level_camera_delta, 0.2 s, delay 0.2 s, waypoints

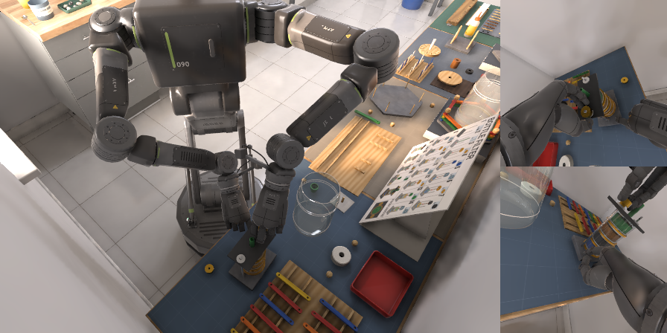R -35 883 431, 7 98 -19, 29 -20 -93, 0, tips 32 78 95, 29 110 121, 6 40 64, -10 37 59, -22 37 54. L 20 724 356, 0 100 0, 33 0 94, 29, tips 15 -25 124, 24 -69 125, 6 -69 125, -10 -40 66, -22 -40 59. Base. Camera 893, -1 79 61, 100 2 0

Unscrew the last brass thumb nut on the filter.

R498506503503500501500t500500500i498488504m500500501r500500500l500500501 L500501499500495500490t500492499i500505500m500504500r500500498l501500500 B501500500
